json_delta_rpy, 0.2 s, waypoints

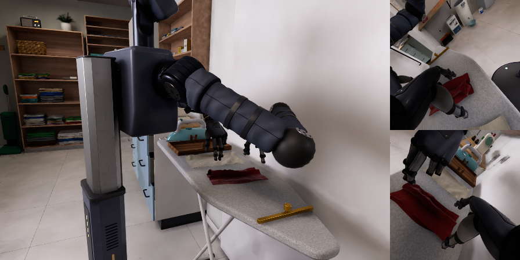R 444 -199 978, 0 -2 -100, 25 97 -2, 95, tips 15 -8 124, 23 102 125, 6 103 125, -10 40 66, -21 39 59. L 314 -79 982, 1 4 -100, 26 96 5, 92, tips 15 6 124, 24 -100 126, 6 -100 126, -10 -40 66, -21 -39 59. Base. Camera -295 -763 1289, 59 78 -23, 80 -60 3

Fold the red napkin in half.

{"right": {"position": {"x": -31.9, "y": -26.2, "z": 0.0}, "rotation": {"roll": 1.9, "pitch": -0.2, "yaw": -0.5}, "grip": 1.00, "thumb": {"thumb_x": 0.1, "thumb_y": -3.3, "thumb_z": -1.0}, "index": {"index_x": 0.0, "index_y": 3.2, "index_z": -0.6}, "middle": {"middle_x": 0.0, "middle_y": 3.0, "middle_z": -0.1}, "ring": {"ring_x": -0.1, "ring_y": 0.1, "ring_z": 0.0}, "little": {"little_x": -0.2, "little_y": 0.4, "little_z": -0.4}}, "left": {"position": {"x": 6.9, "y": 26.0, "z": 0.0}, "rotation": {"roll": 2.5, "pitch": -0.8, "yaw": -0.2}, "grip": 1.00, "thumb": {"thumb_x": 0.1, "thumb_y": 4.3, "thumb_z": -0.8}, "index": {"index_x": 0.0, "index_y": -4.2, "index_z": -1.0}, "middle": {"middle_x": -0.1, "middle_y": -4.9, "middle_z": -0.4}, "ring": {"ring_x": 0.0, "ring_y": 0.1, "ring_z": 0.0}, "little": {"little_x": 0.2, "little_y": 0.0, "little_z": 0.1}}}
